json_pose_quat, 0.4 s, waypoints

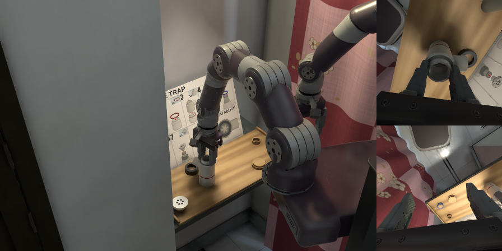R 281 48 333, 0 0 -100, 0 100 0, 94. L 461 298 123, 0 1 -100, 82 58 1, 40. Base. Camera -700 585 1182, 78 -15 -61, -21 -98 -2
{"right": {"position": [0.281, 0.048, 0.333], "rotation": [0.000, 0.000, 1.000, -0.001], "gripper": 0.094}, "left": {"position": [0.461, 0.298, 0.123], "rotation": [0.001, -0.461, -0.887, -0.004], "gripper": 0.040}, "base": [0.000, 0.000, 0.000]}

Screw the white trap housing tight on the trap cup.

{"right": {"position": [0.282, 0.048, 0.333]}, "left": {"position": [0.459, 0.295, 0.110], "rotation": [-0.001, -0.691, -0.723, -0.004], "gripper": 0.028}}
